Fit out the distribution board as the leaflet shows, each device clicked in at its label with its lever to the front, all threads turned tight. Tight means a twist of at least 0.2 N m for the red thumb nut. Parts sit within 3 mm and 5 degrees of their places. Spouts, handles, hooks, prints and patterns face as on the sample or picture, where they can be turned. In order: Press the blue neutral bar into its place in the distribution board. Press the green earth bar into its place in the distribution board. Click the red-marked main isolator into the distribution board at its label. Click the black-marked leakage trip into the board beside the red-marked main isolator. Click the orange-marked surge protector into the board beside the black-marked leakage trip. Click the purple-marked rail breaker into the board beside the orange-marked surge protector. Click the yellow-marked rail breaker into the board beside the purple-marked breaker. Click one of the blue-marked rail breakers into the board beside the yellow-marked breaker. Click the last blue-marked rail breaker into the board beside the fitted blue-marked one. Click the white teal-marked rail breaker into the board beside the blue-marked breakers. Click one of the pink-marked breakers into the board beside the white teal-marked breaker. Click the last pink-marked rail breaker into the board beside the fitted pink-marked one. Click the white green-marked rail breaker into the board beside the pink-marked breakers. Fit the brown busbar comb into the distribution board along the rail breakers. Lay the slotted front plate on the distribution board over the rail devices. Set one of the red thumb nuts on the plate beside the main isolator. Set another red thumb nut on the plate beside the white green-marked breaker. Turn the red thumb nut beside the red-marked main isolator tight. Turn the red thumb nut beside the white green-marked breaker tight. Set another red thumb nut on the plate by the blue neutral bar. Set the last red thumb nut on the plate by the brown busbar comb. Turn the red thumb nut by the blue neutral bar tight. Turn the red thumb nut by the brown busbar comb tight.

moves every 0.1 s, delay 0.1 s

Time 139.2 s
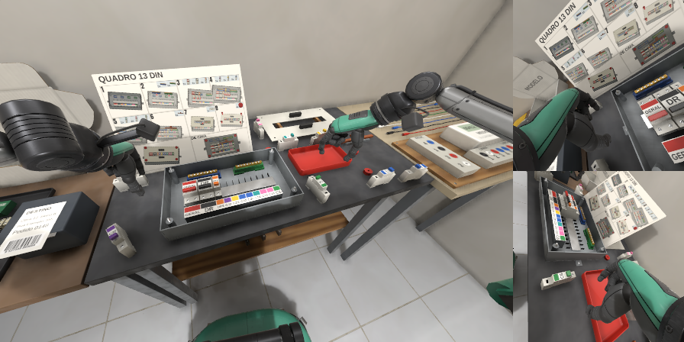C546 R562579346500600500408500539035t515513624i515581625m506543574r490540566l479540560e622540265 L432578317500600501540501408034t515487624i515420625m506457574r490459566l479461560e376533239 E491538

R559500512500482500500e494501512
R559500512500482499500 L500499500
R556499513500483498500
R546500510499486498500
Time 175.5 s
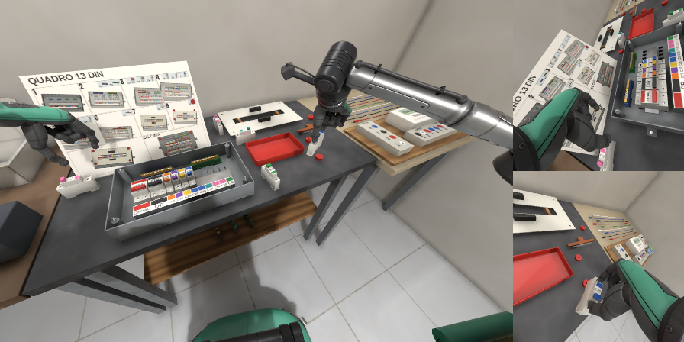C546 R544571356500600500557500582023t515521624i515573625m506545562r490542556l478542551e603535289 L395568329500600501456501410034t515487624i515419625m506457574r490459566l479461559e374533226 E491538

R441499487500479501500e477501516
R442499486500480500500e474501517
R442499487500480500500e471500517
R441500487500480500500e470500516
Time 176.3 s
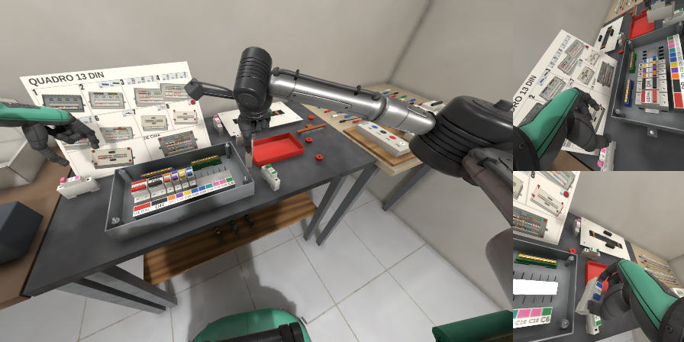C546 R493571345500600499499501600023t515521624i515573625m506545562r490542556l478542551e579536303 L395568329500600501456501410034t515487624i515419625m506457574r490459566l479461559e374532226 E491538

R442499487500480501500e462500508
R444499487500480500500e463499505
R448499488501482501500e465499503
R460499491501486501500
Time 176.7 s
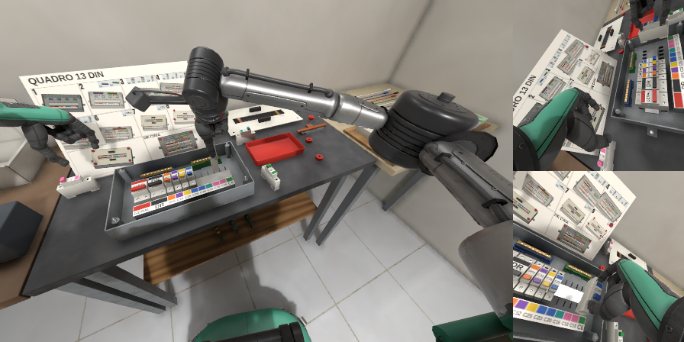C546 R468571339500600499470501595023t515521624i515573625m506545562r490542556l478542551e563535307 L395568329500600501456501410034t515487624i515419625m506457574r490459566l479461559e374533226 E491538

R474500494500491501500
R488499498500496501500
Rt503521495r500501500
hold
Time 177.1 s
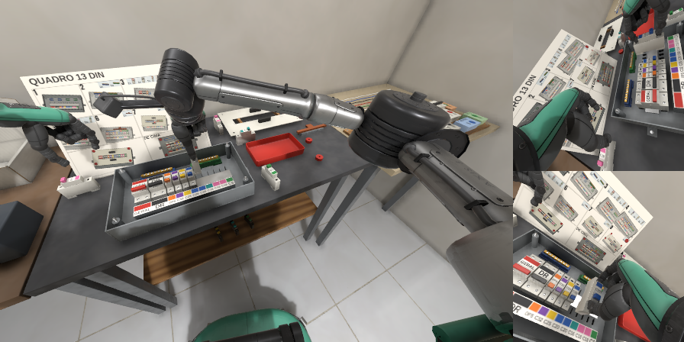C546 R459571337500600500459500591023t515521624i515573625m506545562r490542556l478542551e554535307 L395568329500600501456501410034t515487624i515419625m506457574r490459566l479461559e374533226 E491538

hold
hold
R500509500500499500500
R499520500
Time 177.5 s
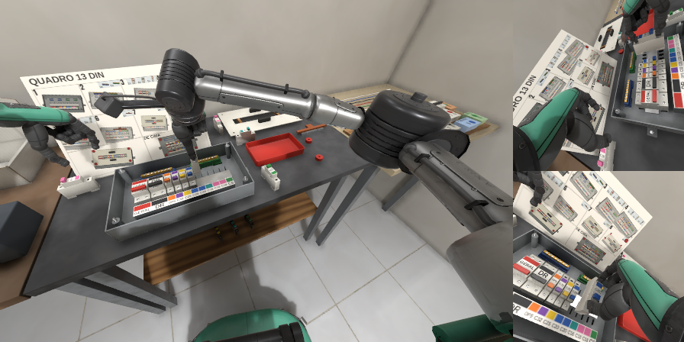C546 R459572337500600500459500591023t516520624i515573625m506545562r490543556l478542551e554536307 L395568329500600501456501410034t515487624i515419625m506457574r490459566l479461559e374533226 E491538

R500530500
R500534499
R499529499e501511499
R498521499
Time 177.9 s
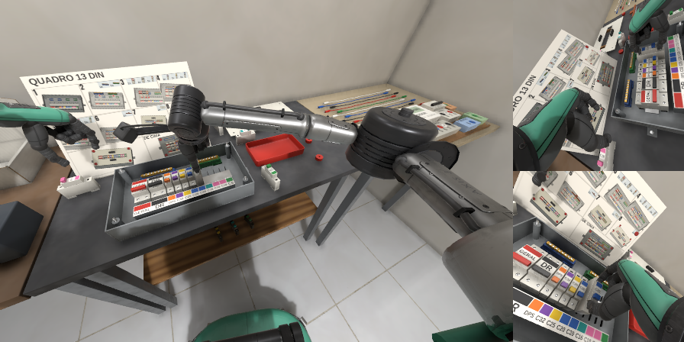C546 R458584336500600499459500591023t516520624i515573625m506545562r490543556l478542551e555541307 L395568329500600501456501410034t515487624i515419625m506457574r490459566l479461559e374533226 E491538

R499514499
R500512499
R500509499
R500509500
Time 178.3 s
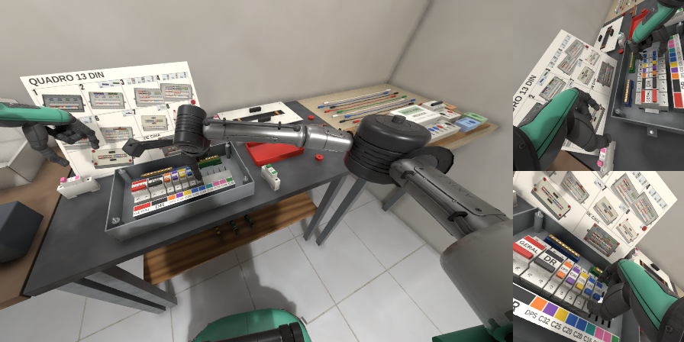C546 R458590336499600500459500591023t516520624i515572625m506545562r490543556l478542551e555544307 L395568329500600501456501410034t515487624i515419625m506457574r490459566l479461559e374533226 E491538

R500512500
R501515500
R501518500
R501521500
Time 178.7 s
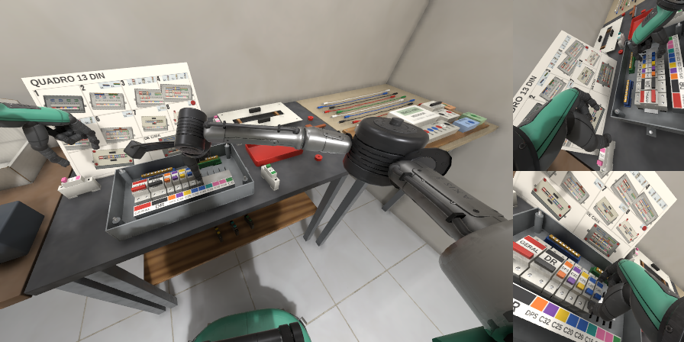C546 R457591337498600500459499591023t515521624i515573625m506545562r490543556l478542551e554545307 L394568329500600501456501410034t515487624i515419625m506457574r490459566l479461559e373533227 E491538

R501522500
R501521500
R501515500
R501509500
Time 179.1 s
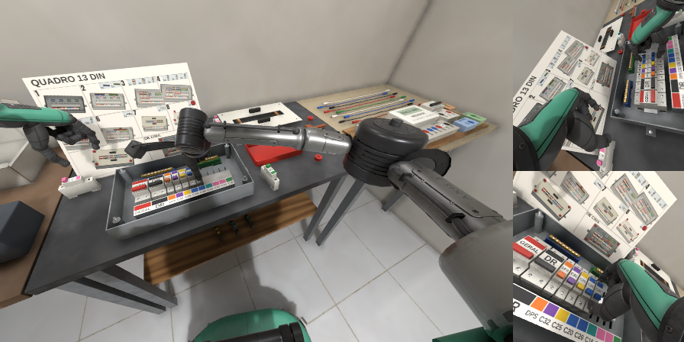C546 R457591337498600500459499591023t515520624i515573625m506545562r490543556l478542551e554546307 L394568329500600501456501410034t515487624i515419625m506457574r490459566l479461559e373533227 E491538

R500502500
R500496499e499494501
R500496499
hold
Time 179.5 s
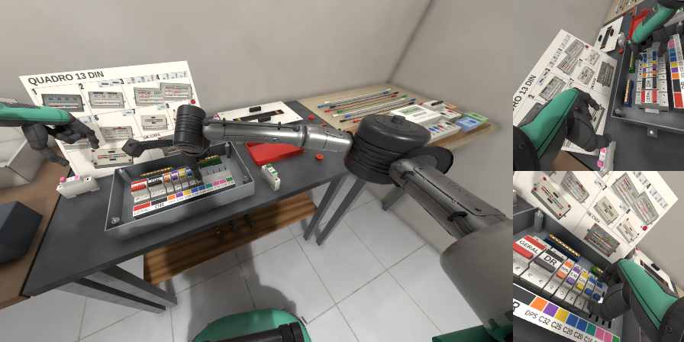C547 R458590336500600499459500591024t515520624i515573625m506545562r490543556l478542551e555544306 L395568329500600501456501410034t515487624i515419625m506457574r490459566l479461559e374533226 E491538

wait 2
R500497500
hold
Rt501516497i502484497
Rt500506499i500495499
Rt500499500i500501500
R500497499t500499500i500501500
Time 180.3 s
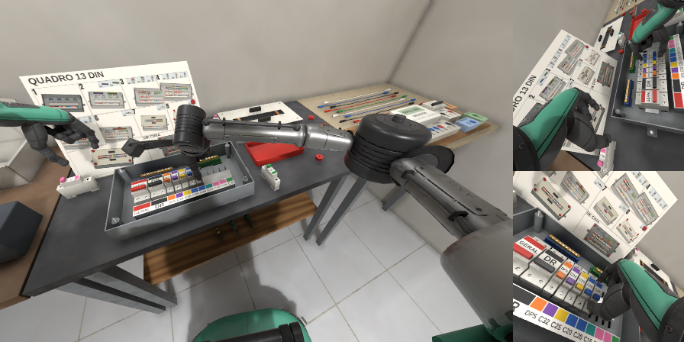C546 R458590336499600500459500591025t515520624i515573626m506545562r490543556l478542551e555544306 L395568329500600501456501410034t515487624i515419625m506457574r490459566l479461559e374533226 E491538

Rt500499500i500502500
Rt500498500i500502500
Rt500495500i500505500m500499502r500499501l500499501
Rt500496500m500499506r500500503l500500503
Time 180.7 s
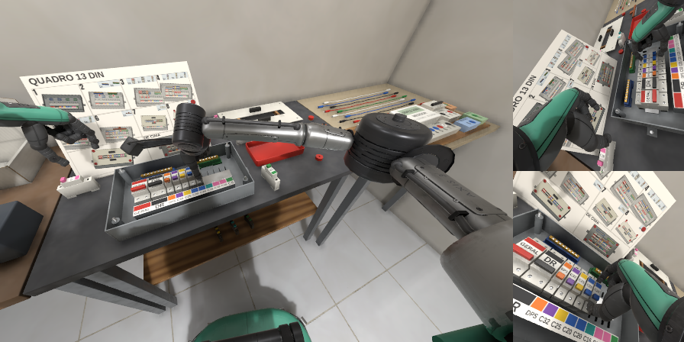C546 R458589336499600500459500591029t515517624i515577626m507545563r490543556l478542551e554544307 L395568329500600501456501410034t515487624i515419625m506457574r490459566l479461559e374533226 E491538

Ri500503500r500499504l500499504
Rm500500506r500497505l501498506
Rm500500506r500497504
Rr500498504l501499502
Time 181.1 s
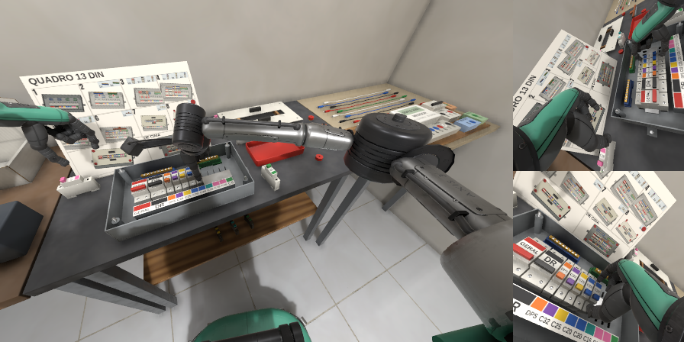C546 R458589336499600500459500591033t515514624i515580626m506544569r490540561l478540556e554544307 L395568329500600501456501410034t515487624i515419625m506457574r490459566l479461559e374533226 E491538

R501498500m500500504l500500502
R502489501500499500500r500500502
R506479502500496500500t500499500i500501500
R519477507500486500500r500501501l501500501
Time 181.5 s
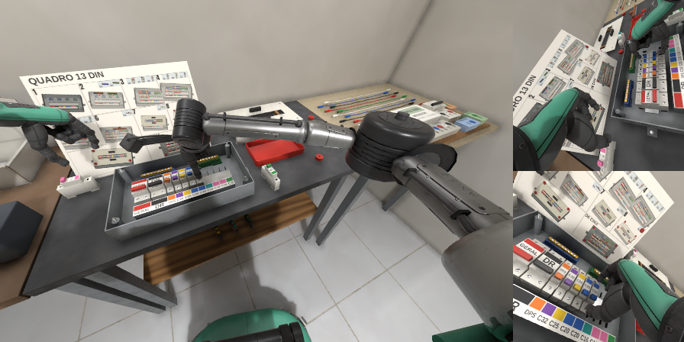C546 R458586337499600500458500591033t515514624i515580626m506544574r490539565l478540559e555543307 L395568329500600501456501410034t515487624i515419625m506457574r490459566l479461559e374533226 E491538

R533480512500476500500r500501501
R548487518499466500500
R556494521499460500500r500500501
R557498521500459500500
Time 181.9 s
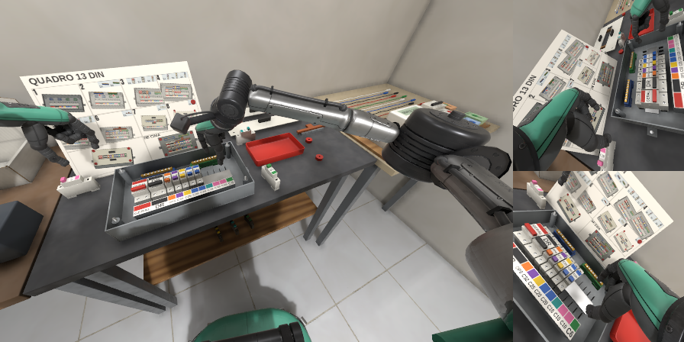C546 R477579344500600499421501561034t515513624i515580626m506544574r490540566l479540560e577542304 L395568329500600501456501410034t515487624i515419625m506457574r490459566l479461559e374533226 E491538

R555499521500460500500
R553499521499461500500
R552499520499461500500
R543500515499468501500e500500500
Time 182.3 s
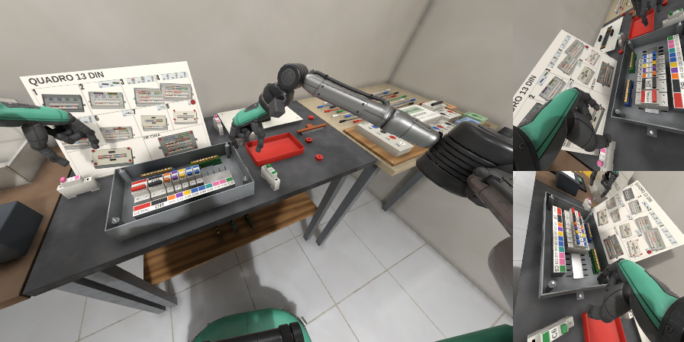C546 R497579352500600500401500515034t515513624i515580626m506544574r490540566l479540560e586544300 L395568329500600501456501410034t515487624i515419625m506457574r490459566l479461559e374533226 E491538

R530500510499477501500
R516499506500488500500
hold
R500500500500499499500
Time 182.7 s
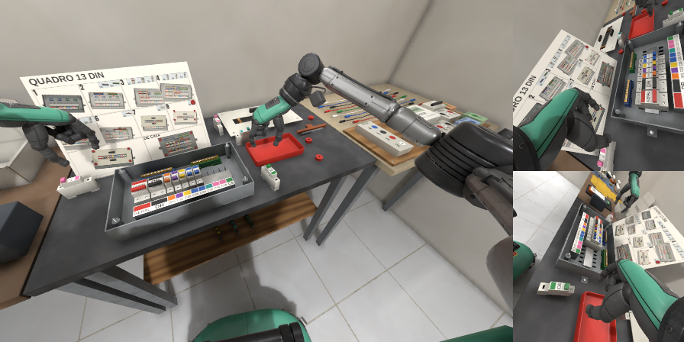C546 R508579356499600500401499486034t515513624i515580626m506544574r490540566l479540560e586544300 L395568329500600501456501410034t515487624i515419625m506457574r490459566l479461559e374533226 E491538

hold
hold
B501499501
B506494506
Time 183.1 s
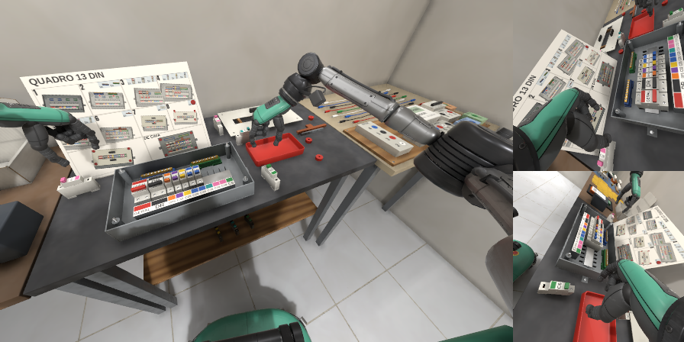C546 R508579356499600500401499486034t515513624i515580626m506544574r490540566l479540560e585544300 L395568329500600501456501410034t515487624i515419625m506457574r490459566l479461559e374533226 E491538

B513487515
B521480524
B528474531
B533469536
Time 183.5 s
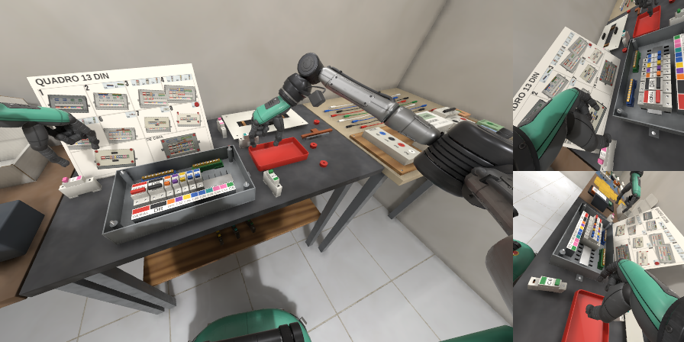C546 R508578356500600500401500486034t515513624i515580626m506544574r490540566l479540560e585544298 L395568329500600501456501410034t515487624i515419625m506457574r490459566l479461559e373533227 E491538

B536467539
B537466541
B536467540
B533469537
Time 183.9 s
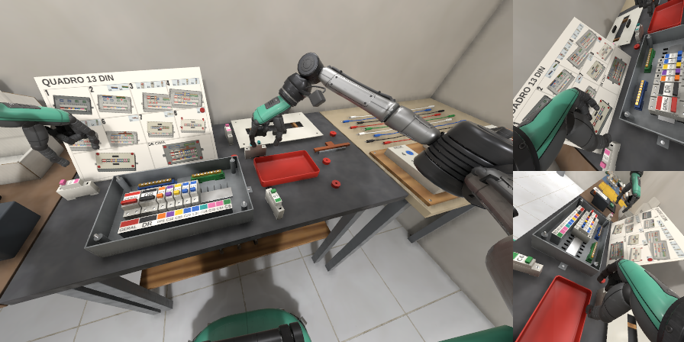C546 R508579356499600500401499486034t515513624i515580626m506544574r490540566l479540560e585544297 L395568329500600501456501410034t515487624i515419625m506457574r490459566l479461559e372533226 E491538

B529473532
B523478527
B516484519
B508492510
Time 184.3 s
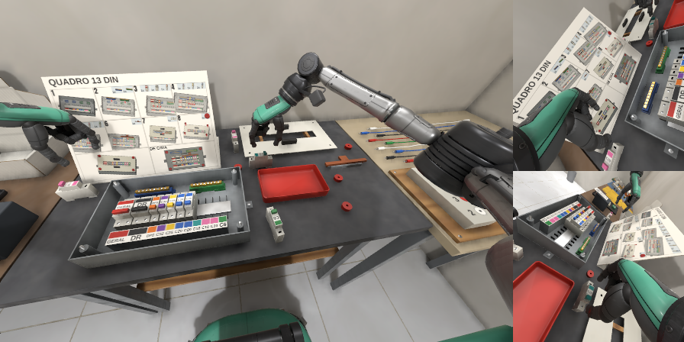C547 R508579356499600499401499486034t515513624i515580626m506544574r490540566l479540560e585544298 L394568329500600501456500410034t515487624i515419625m506457574r490459566l479461559e372532226 E491538

hold
R499498497
hold
hold
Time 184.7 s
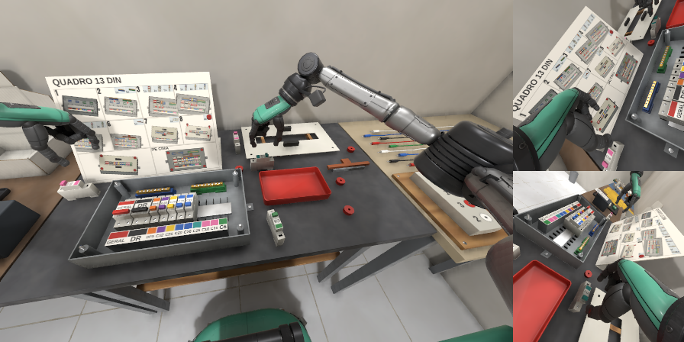C546 R508579356500600500401500486034t515513624i515580626m506544574r490540566l479540560e586544301 L395568329500600501456501410034t515487624i515419625m506457574r490459566l479461559e374533227 E491538

hold
hold
hold
hold
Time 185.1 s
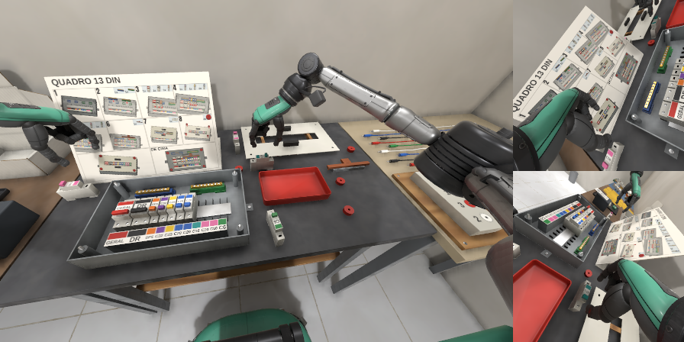C546 R508579356499600499401499486034t515513624i515580626m506544574r490540566l479540560e585544300 L395568329500600501456501410034t515487624i515419625m506457574r490459566l479461559e373533226 E491538

R498508498
R498517498
R498523498
R498523499
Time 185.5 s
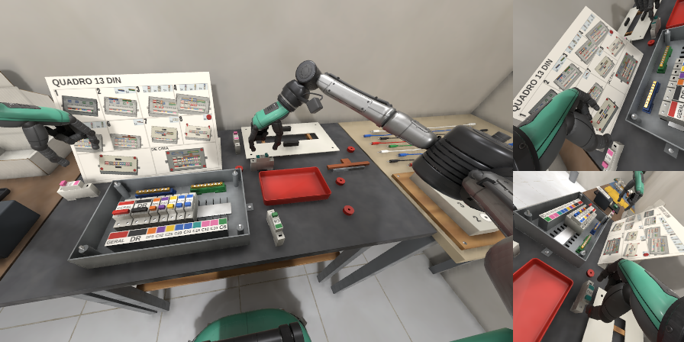C546 R508584355500600500401500486034t515513624i515580626m506544574r490540566l479540560e585546300 L395568329500600501456501410034t515487624i515419625m506457574r490459566l479461559e374533226 E491538

R498521499
R499516499t500503500i500497500
R500509499t500509500i500492500
Rt500512500i500488500
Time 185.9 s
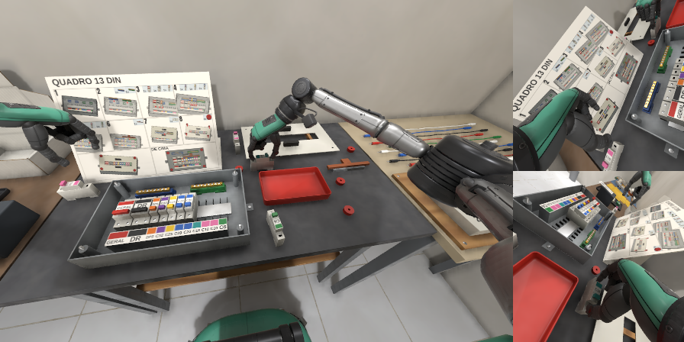C546 R507592355500600499401500486032t515514624i515579626m506544574r490540566l479540560e585550299 L395568329500600501456501410034t515487624i515419625m506457574r490459566l479461559e374533226 E491538

Rt500508500i500492500
Rt500504499i500494499m500500499r500500499
Rt501513497i502487497m500500497r500500497l500500497
Rt502521495i503479494
Rm500500497r500500497
